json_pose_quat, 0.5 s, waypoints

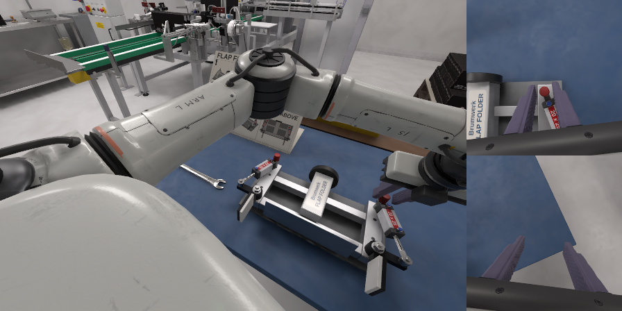R 436 -349 143, 38 -3 -92, -28 -96 -8, 70. L 586 14 99, 39 16 -91, 37 -93 0, 30. Base. Camera 127 61 482, 50 54 -67, 73 -68 0
{"right": {"position": [0.436, -0.349, 0.143], "rotation": [0.013, -0.970, 0.146, -0.194], "gripper": 0.070}, "left": {"position": [0.586, 0.014, 0.099], "rotation": [0.042, -0.959, -0.181, -0.212], "gripper": 0.030}, "base": [0.000, 0.000, 0.000]}

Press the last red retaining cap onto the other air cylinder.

{"left": {"position": [0.568, 0.063, 0.158], "rotation": [0.038, -0.962, -0.164, -0.214], "gripper": 0.070}}
